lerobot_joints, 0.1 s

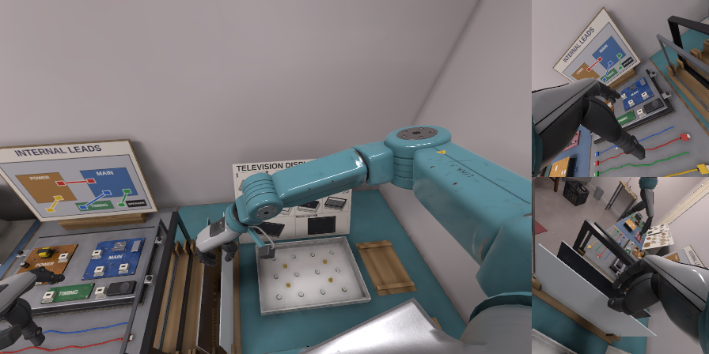R joints 74 32 -100 112 62 -42 11, 354 -7 246, 0 0 -100, 25 97 0, 20, tips 15 29 125, 24 64 126, 7 64 125. L joints -10 43 4 127 32 -74 23, 375 347 246, 0 0 -100, -100 0 0, 96, tips 15 12 123, 21 -106 124, 4 -106 125. Torso joints 511. Base. Head -20 45. Camera 96 -28 752, 67 -25 -70, -35 -94 0
{"right_j1.pos": 73.8, "right_j2.pos": 32.2, "right_j3.pos": -99.6, "right_j4.pos": 111.9, "right_j5.pos": 62.3, "right_j6.pos": -42.0, "right_j7.pos": 10.9, "right_grip.pos": 21, "right_thumb_x.pos": 15.3, "right_thumb_y.pos": 29.2, "right_thumb_z.pos": 124.6, "right_index_x.pos": 23.8, "right_index_y.pos": 64.3, "right_index_z.pos": 125.7, "right_middle_x.pos": 6.5, "right_middle_y.pos": 64.4, "right_middle_z.pos": 125.4, "left_j1.pos": -10.0, "left_j2.pos": 43.1, "left_j3.pos": 4.2, "left_j4.pos": 127.0, "left_j5.pos": 32.0, "left_j6.pos": -74.1, "left_j7.pos": 22.6, "left_grip.pos": 100, "left_thumb_x.pos": 15.1, "left_thumb_y.pos": 11.9, "left_thumb_z.pos": 123.1, "left_index_x.pos": 21.2, "left_index_y.pos": -105.6, "left_index_z.pos": 124.3, "left_middle_x.pos": 4.1, "left_middle_y.pos": -106.2, "left_middle_z.pos": 125.3, "t1.pos": 511.5, "forward.pos": 0.0, "left.pos": 0.0, "turn_left.pos": 0.0, "pan.pos": -20.2, "tilt.pos": 44.8}

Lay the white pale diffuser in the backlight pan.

{"right_j1.pos": 73.4, "right_j2.pos": 32.1, "right_j3.pos": -99.8, "right_j4.pos": 111.4, "right_j5.pos": 62.2, "right_j6.pos": -41.5, "right_j7.pos": 10.4, "right_grip.pos": 21, "right_thumb_x.pos": 15.4, "right_thumb_y.pos": 29.1, "right_thumb_z.pos": 124.6, "right_index_x.pos": 23.8, "right_index_y.pos": 64.4, "right_index_z.pos": 125.7, "right_middle_x.pos": 6.5, "right_middle_y.pos": 64.0, "right_middle_z.pos": 125.3, "left_j1.pos": -10.0, "left_j2.pos": 43.2, "left_j3.pos": 4.2, "left_j4.pos": 127.0, "left_j5.pos": 32.0, "left_j6.pos": -74.1, "left_j7.pos": 22.6, "left_grip.pos": 100, "left_thumb_x.pos": 15.1, "left_thumb_y.pos": 11.9, "left_thumb_z.pos": 123.1, "left_index_x.pos": 21.2, "left_index_y.pos": -105.6, "left_index_z.pos": 124.3, "left_middle_x.pos": 4.1, "left_middle_y.pos": -106.2, "left_middle_z.pos": 125.3, "t1.pos": 511.5, "forward.pos": 0.0, "left.pos": 0.0, "turn_left.pos": 0.0, "pan.pos": -20.1, "tilt.pos": 44.8}
